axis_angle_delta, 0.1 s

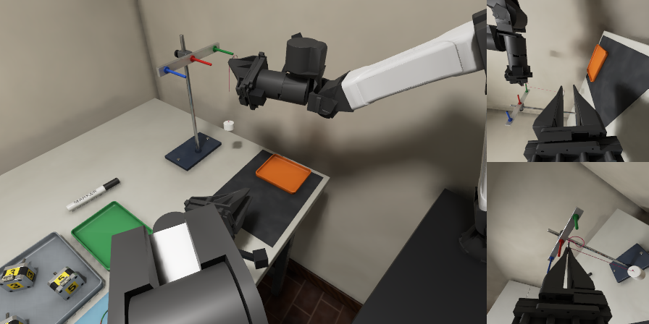R 646 -158 308, 94 34 -4, 9 -36 -93, 2. L 440 -8 129, 35 -94 -3, -28 -8 -96, 19. Camera 180 246 557, 54 -51 -67, -68 -73 0

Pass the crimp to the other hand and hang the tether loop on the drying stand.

right position: 0.6 -0.4 0.6; rotation: -0.08 -0.99 0.14 0.6; gripper: 0.0
left rotation: 0.33 0.91 0.24 0.1; gripper: 1.9
